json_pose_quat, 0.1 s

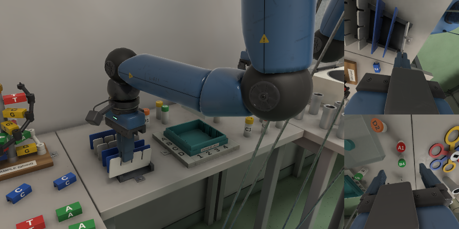R 478 -313 124, 0 0 -100, 0 -100 0, 94. L 311 301 78, 0 2 -100, -98 -19 0, 3. Base. Camera -217 525 452, 75 -51 -42, -55 -84 3
{"right": {"position": [0.478, -0.313, 0.124], "rotation": [0.000, 1.000, 0.000, -0.001], "gripper": 0.094}, "left": {"position": [0.311, 0.301, 0.078], "rotation": [0.005, -0.772, 0.635, 0.007], "gripper": 0.003}, "base": [0.000, 0.000, 0.000]}

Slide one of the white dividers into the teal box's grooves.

{"right": {"position": [0.477, -0.313, 0.124], "rotation": [0.000, 1.000, 0.000, 0.000]}, "left": {"position": [0.311, 0.295, 0.123], "rotation": [0.005, -0.770, 0.638, 0.001], "gripper": 0.000}}
